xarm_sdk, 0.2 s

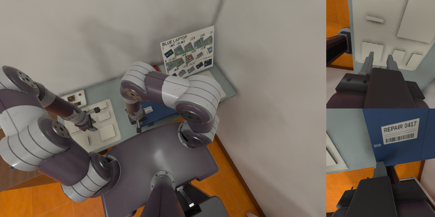R 284 7 79, 0 0 -100, -1 -100 0, 0. L 366 274 102, 0 0 -100, 100 0 0, 40. Base. Camera -3 -22 864, 37 -16 -91, -40 -92 0
right.set_servo_cartesian([283.7, 7.0, 79.2, -179.9, 0.1, -0.6])
right.set_gripper_position(0)
left.set_servo_cartesian([366.1, 273.9, 102.0, -179.7, 0.0, 89.9])
left.set_gripper_position(362)
base.move(0.0, 0.0, 0.0)

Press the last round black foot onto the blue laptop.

right.set_servo_cartesian([284.2, 6.8, 71.6, -179.8, 0.0, -0.6])
right.set_gripper_position(1)
left.set_servo_cartesian([366.1, 273.9, 102.0, -179.7, -0.1, 89.9])
base.move(0.1, -0.1, 0.0)
